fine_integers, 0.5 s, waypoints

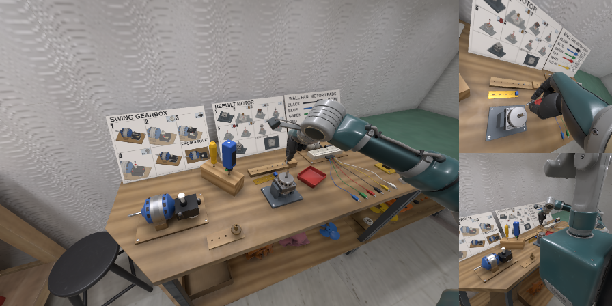R 538 -295 1029, 7 0 -100, 93 -35 6, 0, tips 15 36 124, 16 58 125, 7 44 72, -10 40 64, -21 39 58. Base. Head -9 36. Camera 139 -18 1361, 80 -12 -59, -16 -99 0
53804,-29541,102856,25542,17626,910,0,1466,3636,12414,1580,5787,12546,662,4403,7189,-976,4023,6384,-2098,3901,5799,0,0,0,-1569,6278

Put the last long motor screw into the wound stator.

49588,-32679,98380,28049,13382,787,0,1473,3803,12368,1582,5620,12501,658,4400,7175,-982,4029,6425,-2066,3904,5792,4,-6,0,-1565,6282
